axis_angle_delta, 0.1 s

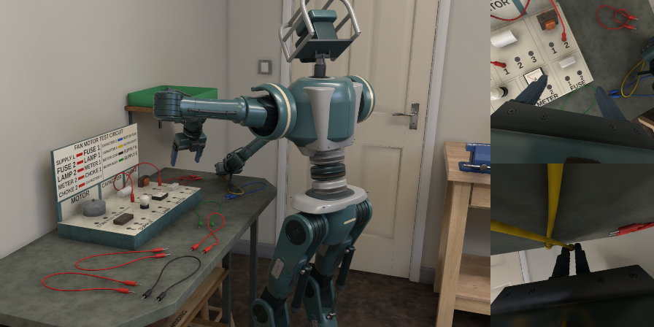R 621 -64 26, 81 -30 -51, 36 93 3, 11. L 432 271 185, 43 -6 -90, -15 -99 0, 90. Base. Camera -1110 1358 701, 72 -64 -27, -67 -74 1

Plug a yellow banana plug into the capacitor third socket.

right position: -0.3 -0.1 3.9; rotation: 0.90 0.08 -0.43 7.2; gripper: 0.0
left position: 0.3 -1.2 -0.3; rotation: -0.36 -0.24 -0.90 1.1
base: 0.0 0.0 0.0
